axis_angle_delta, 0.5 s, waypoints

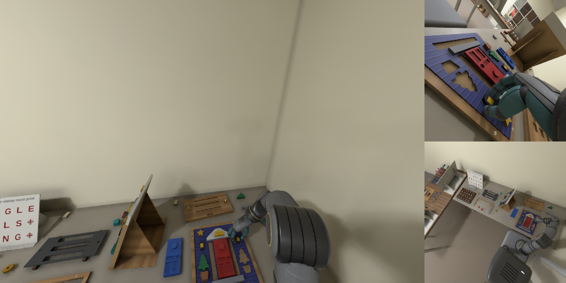R 401 -33 27, 1 2 -100, 3 100 2, 23, tips 12 22 104, 21 57 105, 5 57 105. Base. Camera 31 143 643, 91 -15 -39, -17 -99 0

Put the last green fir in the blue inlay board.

position: 4.1 -1.8 5.3; rotation: -0.06 0.04 -1.00 9.6; gripper: 3.7; thumb: 0.0 -0.7 0.0; index: 0.0 0.7 0.0; middle: 0.0 0.7 0.0
base: 0.0 0.0 0.0
